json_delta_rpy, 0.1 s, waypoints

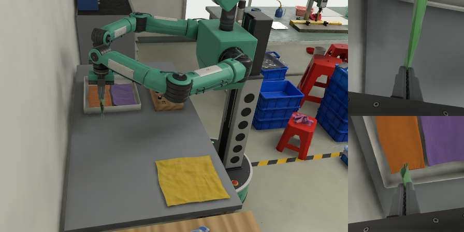R 704 -15 190, 7 -1 -100, -100 4 -7, 2. L 712 190 189, 7 -1 -100, -100 3 -7, 2. Base. Camera 730 1433 938, -24 -79 -57, -97 25 6

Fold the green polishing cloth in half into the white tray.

{"right": {"position": {"x": 7.2, "y": -40.1, "z": -1.1}, "rotation": {"roll": 0.1, "pitch": 3.5, "yaw": -1.3}, "grip": 0.00}, "left": {"position": {"x": 5.0, "y": -39.3, "z": -0.2}, "rotation": {"roll": 0.0, "pitch": -1.4, "yaw": 0.5}, "grip": 0.00}, "base": {"forward": 0.0, "left": 0.1, "turn_left": 0.0}}
